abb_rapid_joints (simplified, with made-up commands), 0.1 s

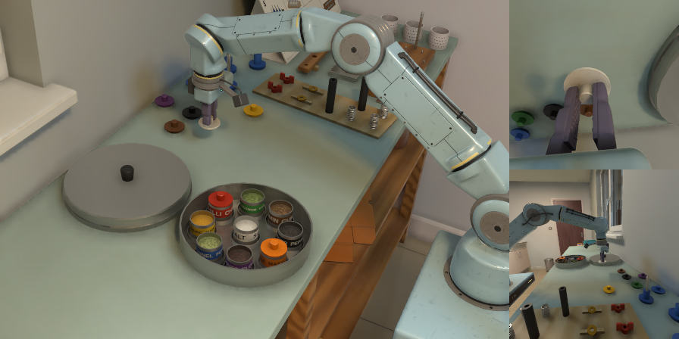R joints 10 51 15 59 -37 85 -21, 716 -43 86, 0 0 -100, 0 100 0, 14. Torso joints 431. Camera 77 1107 920, 33 -73 -59, -89 -44 5
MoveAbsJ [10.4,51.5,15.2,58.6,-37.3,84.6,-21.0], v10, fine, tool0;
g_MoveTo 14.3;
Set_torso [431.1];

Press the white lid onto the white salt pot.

MoveAbsJ [9.9,45.5,18.1,69.4,-36.7,79.6,-14.0], v500, fine, tool0;
g_MoveTo 0.0;
Set_torso [432.0];
